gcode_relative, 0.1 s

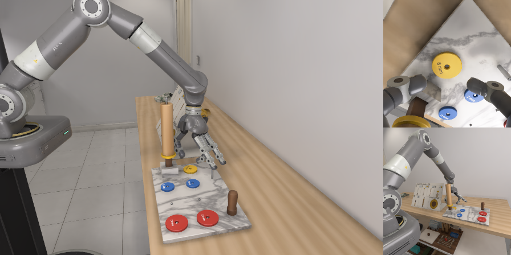R 623 108 67, -6 -13 -99, 81 -58 3, 56, tips 0 -41 164, 30 125 157, 0 39 166, -30 124 157. Camera 649 -740 516, -2 93 -35, 100 2 0

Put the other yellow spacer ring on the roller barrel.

G91 G1 X0.0 Y0.1 Z-6.2 A0.0 B0.0 C0.0 S55.4
